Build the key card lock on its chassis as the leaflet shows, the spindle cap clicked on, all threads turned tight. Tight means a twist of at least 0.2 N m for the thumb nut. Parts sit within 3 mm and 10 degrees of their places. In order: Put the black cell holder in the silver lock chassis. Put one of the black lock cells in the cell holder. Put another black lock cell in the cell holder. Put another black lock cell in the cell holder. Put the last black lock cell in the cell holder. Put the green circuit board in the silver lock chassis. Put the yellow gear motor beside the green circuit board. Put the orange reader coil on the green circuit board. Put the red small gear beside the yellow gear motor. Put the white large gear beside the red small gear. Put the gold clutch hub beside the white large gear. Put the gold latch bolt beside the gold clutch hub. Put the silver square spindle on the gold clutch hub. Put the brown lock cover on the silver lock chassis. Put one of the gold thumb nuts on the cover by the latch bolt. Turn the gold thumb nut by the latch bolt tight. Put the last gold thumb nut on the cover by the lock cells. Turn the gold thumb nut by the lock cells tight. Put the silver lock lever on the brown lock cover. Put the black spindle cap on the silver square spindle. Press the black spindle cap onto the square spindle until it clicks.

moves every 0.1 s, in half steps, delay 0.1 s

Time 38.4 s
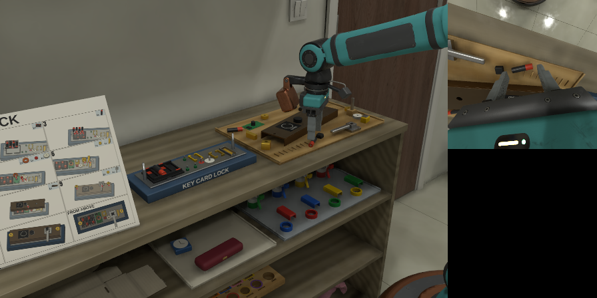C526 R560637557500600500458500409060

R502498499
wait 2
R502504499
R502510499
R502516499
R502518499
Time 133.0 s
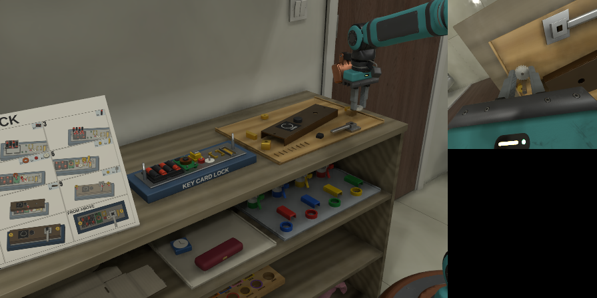C526 R604634605500600500411500454027

R422444446500472500500
R397464430500464500500
R385480421500460500500
R378492416499456502500
R376498414499454502500
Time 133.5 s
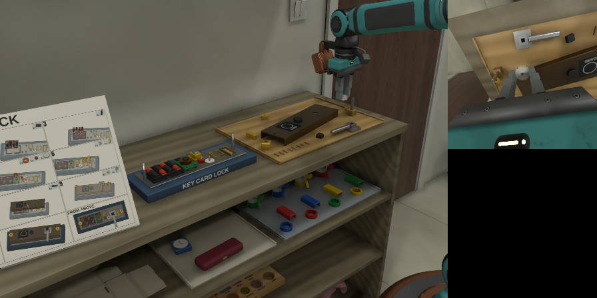C526 R585623593501600500424501435027

R375500413499454501500
R375500413500454503500
R374498414500456503500
R374498414499456503500
R374500413498456501500
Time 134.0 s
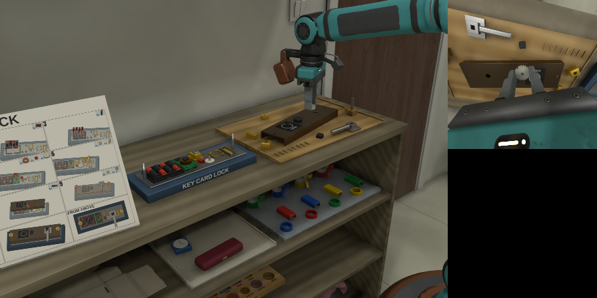C526 R556622573501600501453501412027

R374500414498454501500
R375500414498454501500
R376500415499454502500
R374500415498454502500
R374498415498454502500
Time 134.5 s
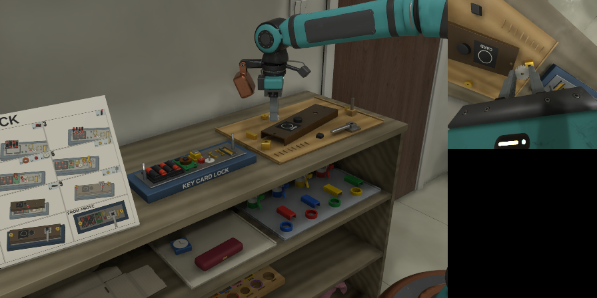C526 R527622554501600501487501401027

R373500415498456500500
R376500416498456500500
R381504419500458502500
R390510426500460502500
R411518440500468502500
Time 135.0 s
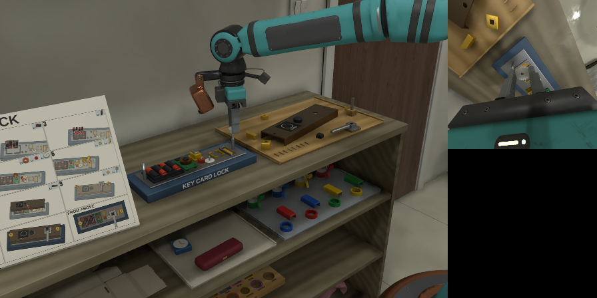C526 R498623535501600500523500403027

R434526455498476501500
R462530476497486501500
R482532486499492502500
R495530496
R500526500
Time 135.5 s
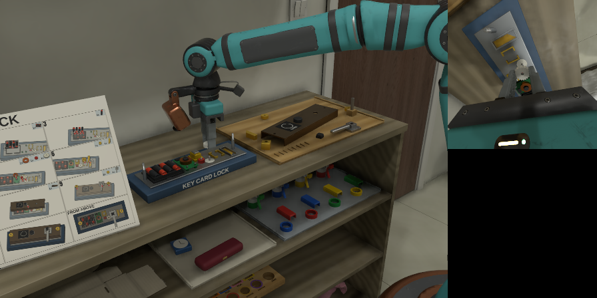C526 R484629525500600500540500408027

R502518501
R502512501
R502506501
hold
hold
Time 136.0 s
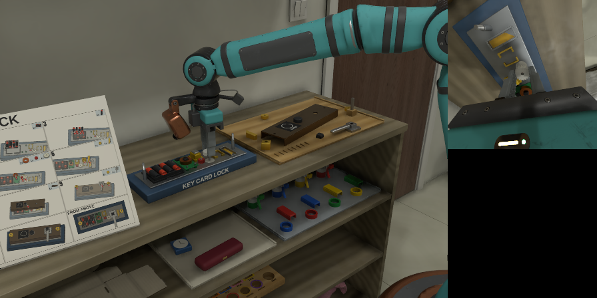C526 R484633525500600500540500408027

hold
hold
hold
R504498502
R505498504
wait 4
R504500502
R504504502
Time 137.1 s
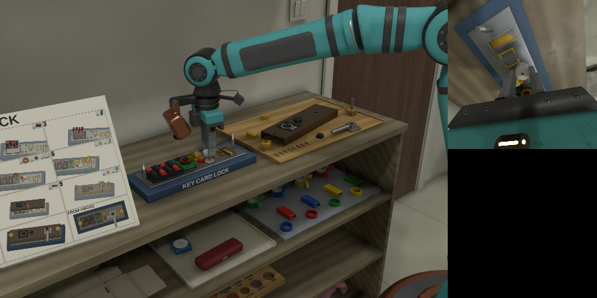C526 R484634525500600500540500408027

R504504502
R503504499
R503504499
R503508499
R502510501
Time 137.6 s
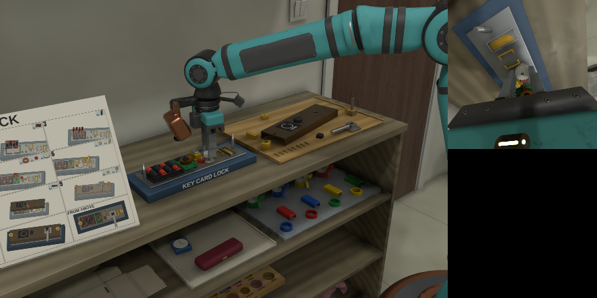C526 R484635526500600500540500408027

R502510501
R502510501
R502508501
R502506501
hold
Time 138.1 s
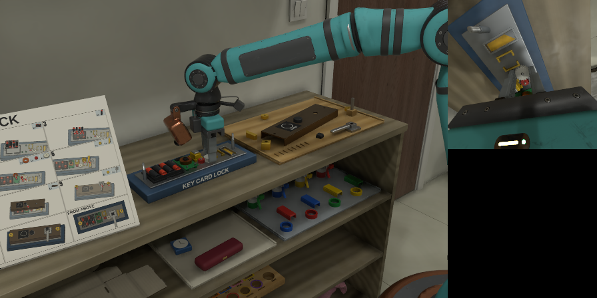C526 R484638526500600500540500408027

R503500499
hold
hold
R502500501500500500510
R502500501500500500504
hold
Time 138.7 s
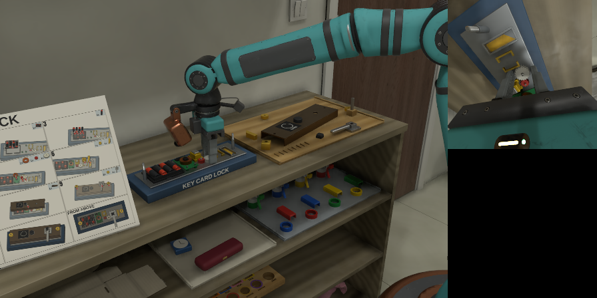C526 R484639526500600500540500408037

hold
R503490499
R503480499
R504460502
R507438503500502500500
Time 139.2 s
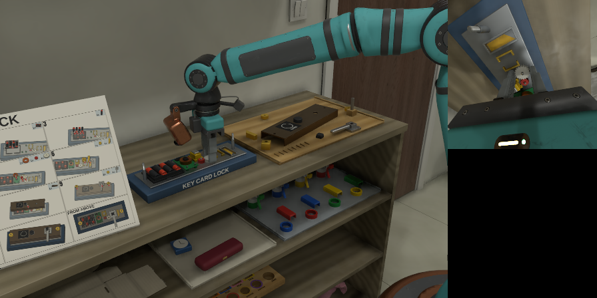C526 R484637525500600500540500408031

R519426512500508500500
R538432523500516500500
R566452545500528500507
R594472562500540500500
R615488578500552500500
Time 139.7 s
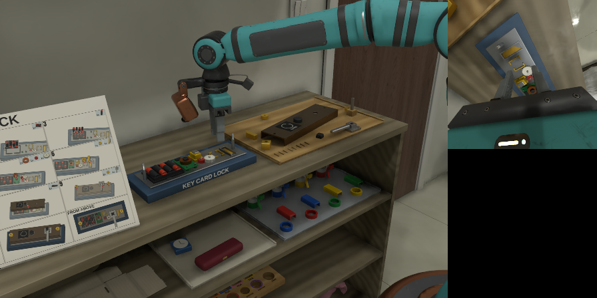C526 R492624531500600500528500404038

R625498583500556500500
R620510582500554500500
R609522574500548498500
R583532556502538498500
R556540537502526498500
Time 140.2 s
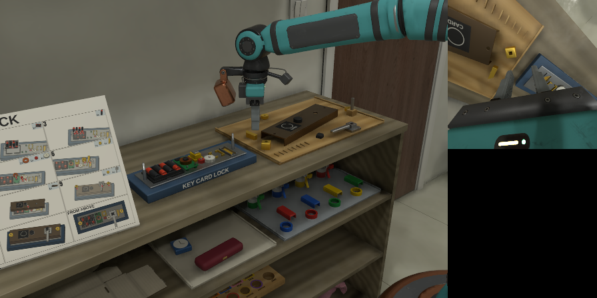C526 R519626549500600499487499401038

R531540519502514500500
R514538508
R506530501
R502522498
R502514500
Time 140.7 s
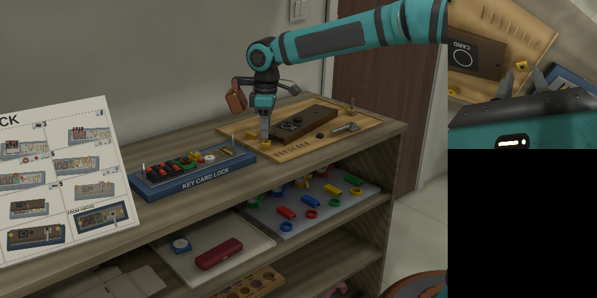C526 R524635553500600500478500402038

R502508500
hold
hold
R500498498
hold
hold
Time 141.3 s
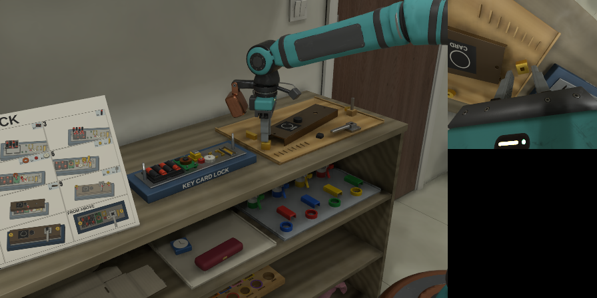C526 R524636553500600500479500402038

hold
hold
hold
R502498498
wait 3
R502504500
R504510499
R504518499
R502520498
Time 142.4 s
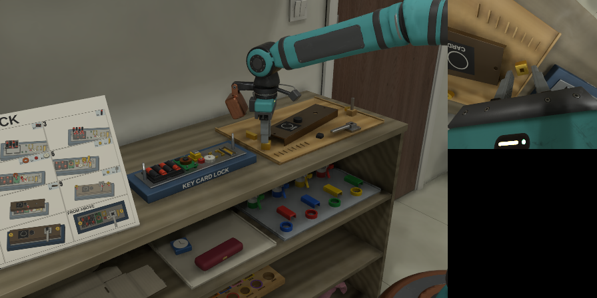C526 R524638553500600500479500402038

R502520498
R502516498500500500497
R502510500
R502504500500500500476
hold
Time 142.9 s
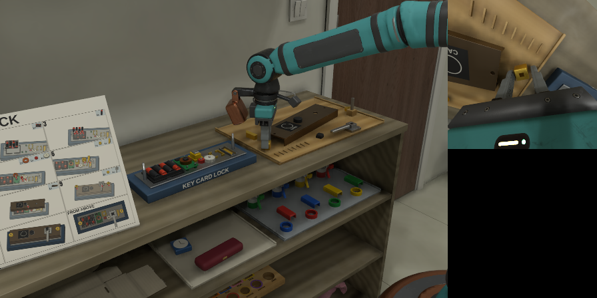C526 R524642553500600500479500402026

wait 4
R500496500
R500490500
R500480500
R500456498500502500500
R495434495500504500500
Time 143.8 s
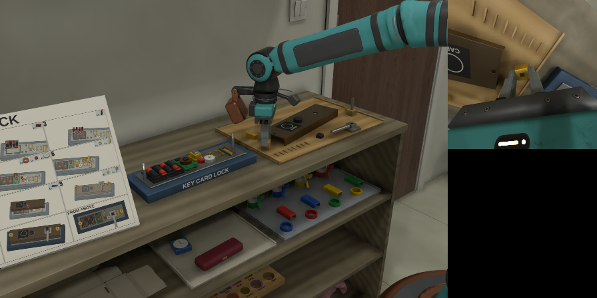C526 R524640553500600500479500402025

R478416484500514500500
R457414473500526500500
R425428457500544500500
R399448443500558500500
R382472435500568500500
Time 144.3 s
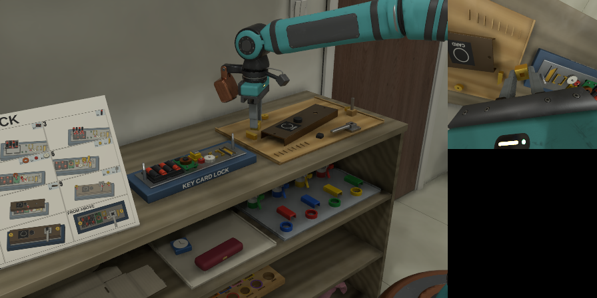C526 R514623547500600500459500409025

R382492433500570500500
R401512441499560503500
R423526455500546503500
R454534472499530501500
R476538485500516500500
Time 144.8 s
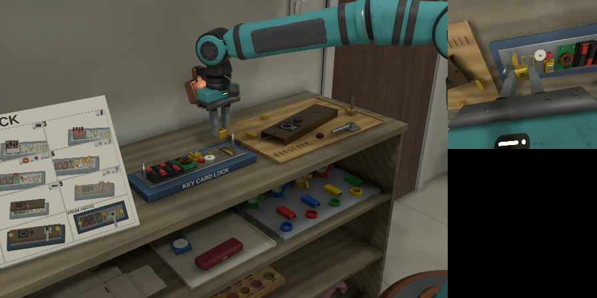C526 R491624534500600500422500437025

R494536495
R501530498
R502524501
R502516501
R502508501
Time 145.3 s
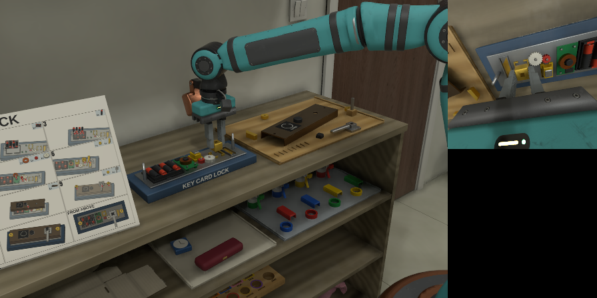C526 R488632533501600500419500441025

R503504500
hold
R503498500
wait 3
R503498500
R503502500
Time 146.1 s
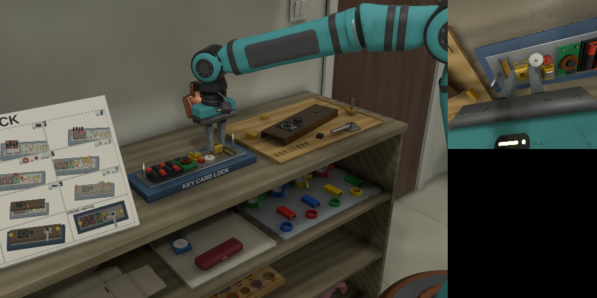C526 R488634533500600500419500441025

R503504500
R502504501
R502504501
hold
R502500501
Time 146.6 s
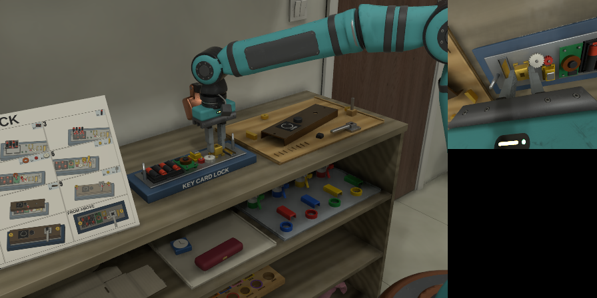C526 R488635533501600500419500441025

hold
R502498501
R502498501
R502500501
R503500500
R501502498
R501504498
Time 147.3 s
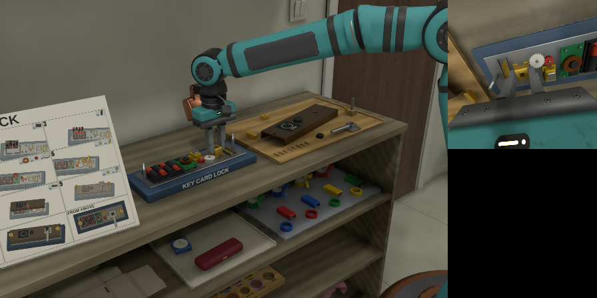C526 R488636533501600500419501441025

hold
R503500500
hold
hold
R503500500500500500510
R503500500500500500509
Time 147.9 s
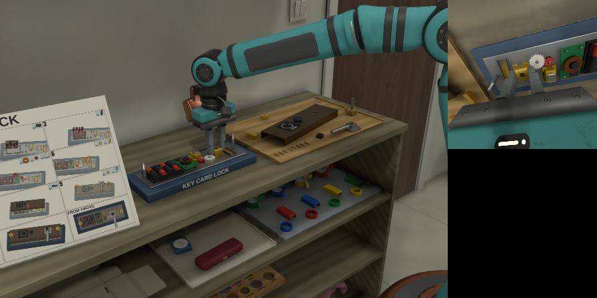C526 R488637533500600500419500441025

hold
hold
R503492500
R502484501
R502466501
R502444501
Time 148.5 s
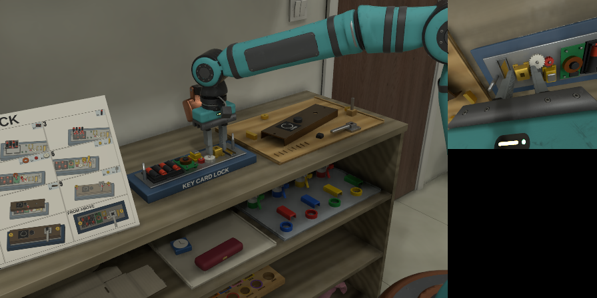C526 R488636533500600500419500441034

R506434505
R513436517
R524454538500498500492
R537472564500496500500
R552486591500494500500
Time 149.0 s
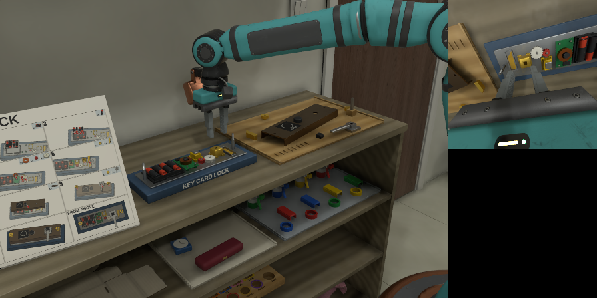C526 R490624536500600500420500440029

R564494611500492500500
R571502618500492500500
R571508620500492500500
R565518607500494500500
R552530588500494500500
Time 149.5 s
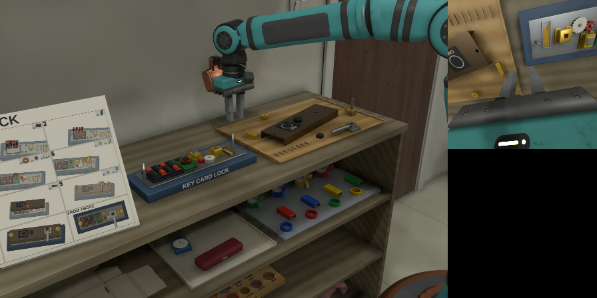C526 R504623560500600499423500436026

R538538561503496500500
R521544537
R511542518
R505538504
R503528500
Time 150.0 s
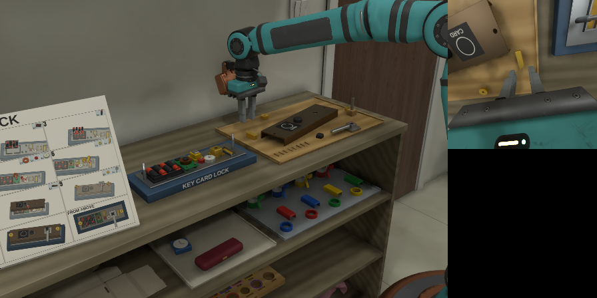C526 R512632574500600500425500434026

R501520498
R501512498
R501506498
R501502498
hold
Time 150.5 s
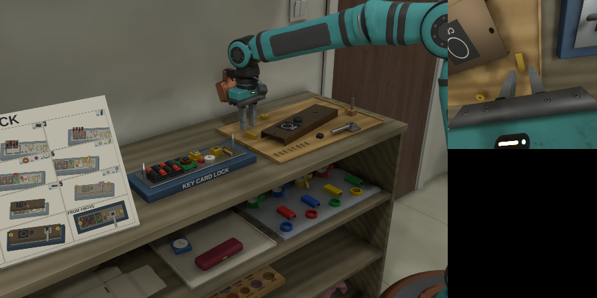C526 R512637574500600500425500434026

hold
hold
R501502498
R501508498
R501516498
R501518498
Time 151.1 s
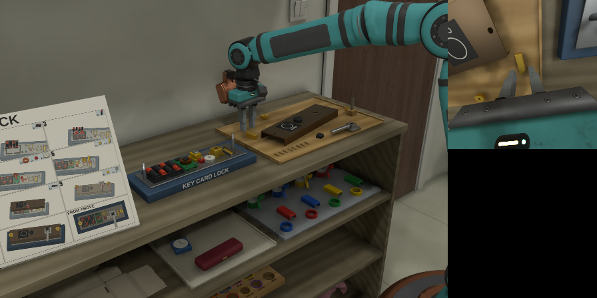C526 R512639574500600500425500434026

R501518498
R501514498500500500497
hold
R501500498500500500475
hold
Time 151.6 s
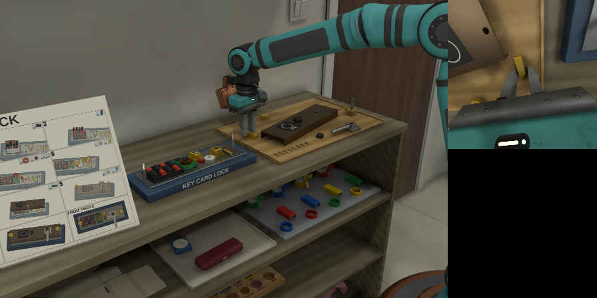C526 R512642574500600500425500434014

hold
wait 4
R501490498
R501480498500498500500
R501458496500490500500
R498438490500480500500
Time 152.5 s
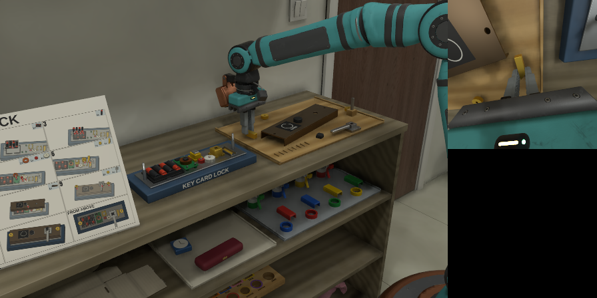C526 R512640574500600500426500433013

R496422480500462500500
R493418473500444500500
R489428467500428500500
R487442462498418501500
R487464459498412501500
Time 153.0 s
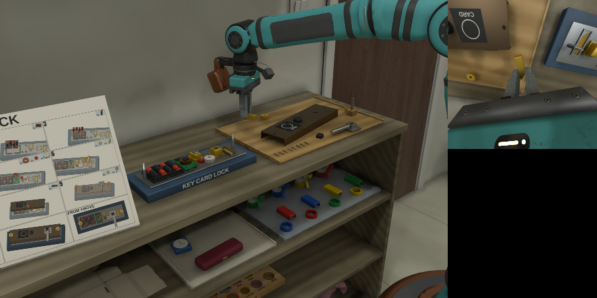C526 R510624569500600501458501409013

R487480460498410501500
R487492460500412500500
R487496459500412500500
R489496459500412500500
R488496461500410500500
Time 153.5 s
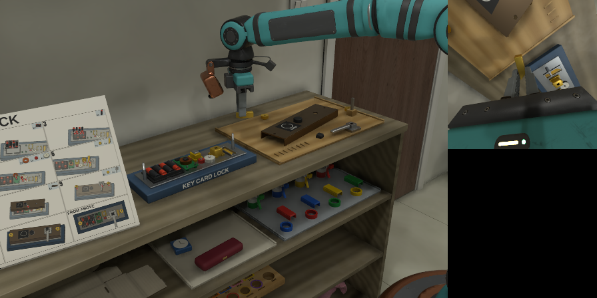C526 R507621560500600500528500404013

R487498459500410500500
R488498459500412500500
R487498460498412499500
R489496460499412499500
R487498460500410500500
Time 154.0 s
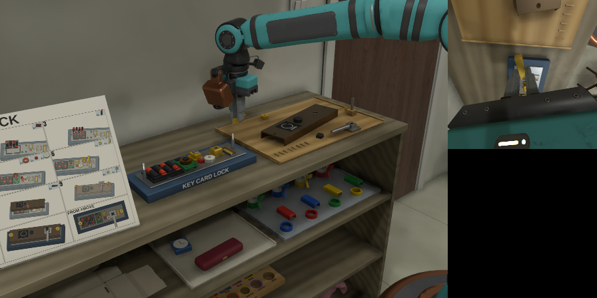C526 R503621551500600500584500446013

R487496459500410500500
R487496460498412501500
R488496462498412500500
R487498461500414500500
R489498463500418500500
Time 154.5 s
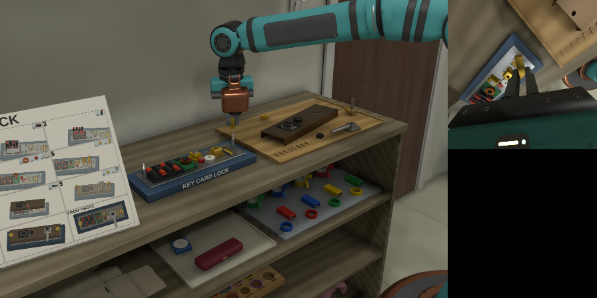C526 R500621542500600500599500515013

R490504469500432500500
R494510476500446500500
R496520485500466500500
R499528490500480500500
R501534496
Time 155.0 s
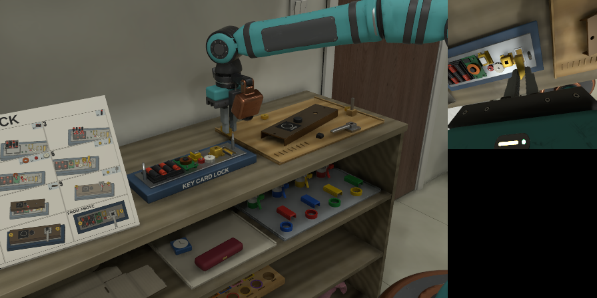C526 R498624536500600500582500557013

R501536498
R503532500
R503530500
R503520500
R502514501
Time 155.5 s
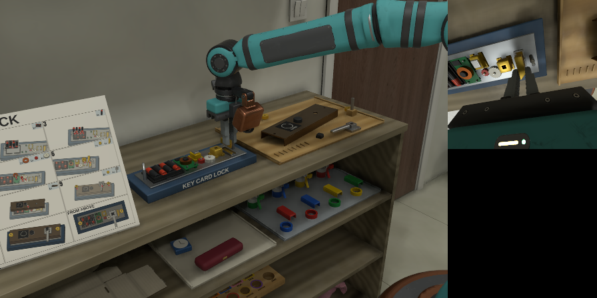C526 R498632535500600500581500559013

R503508500
hold
hold
hold
R504498498
R504502495
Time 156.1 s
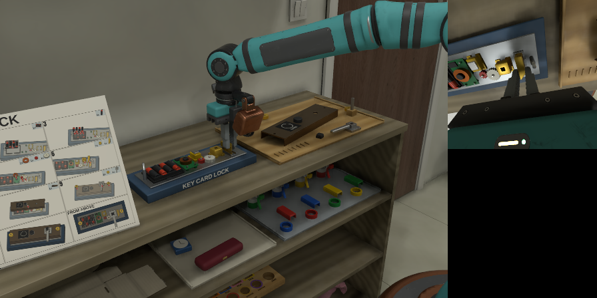C526 R498634535500600500581500559013

R504504495
R502506497
R503506500
hold
R502500501
